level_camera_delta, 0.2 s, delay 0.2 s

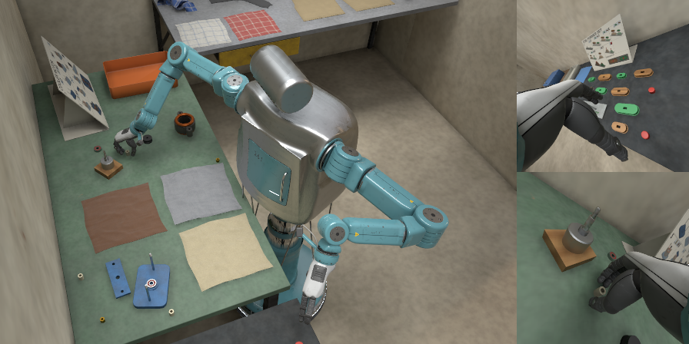R -498 1494 1481, 0 100 0, -97 0 22, 32, tips 15 23 125, 21 70 125, 4 71 125. L 179 1229 670, 0 100 0, 31 0 95, 96, tips 15 12 123, 21 -106 124, 4 -106 125. Base. Camera 1512, 2 73 68, 100 -3 0

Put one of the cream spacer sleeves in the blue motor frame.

R500500500500500500487t500508500i500494501m500493501 L500500500 B500500500
